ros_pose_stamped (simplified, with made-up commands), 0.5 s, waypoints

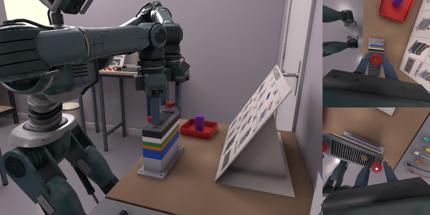R 415 -208 169, 0 0 -100, 45 -89 0, 40. L 437 -66 169, 0 0 -100, 97 -26 0, 40. Base. Camera 573 -824 393, -20 93 -30, 98 21 -1
right_pose: {position: {x: 0.4154, y: -0.2080, z: 0.1695}, orientation: {x: -0.972, y: -0.234, z: -0.002, w: 0.001}}
right_gripper: {position: 0.0398}
left_pose: {position: {x: 0.4372, y: -0.0659, z: 0.1694}, orientation: {x: -0.792, y: -0.610, z: -0.001, w: 0.001}}
left_gripper: {position: 0.0403}
base: {forward: 0.0000, left: 0.0000, turn_left: 0.000}

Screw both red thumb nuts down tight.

right_pose: {position: {x: 0.4159, y: -0.2079, z: 0.1697}, orientation: {x: -0.999, y: -0.033, z: -0.001, w: 0.002}}
right_gripper: {position: 0.0198}
left_pose: {position: {x: 0.4373, y: -0.0664, z: 0.1694}, orientation: {x: -0.898, y: -0.439, z: 0.000, w: 0.000}}
left_gripper: {position: 0.0203}
base: {forward: 0.0003, left: 0.0004, turn_left: -0.001}
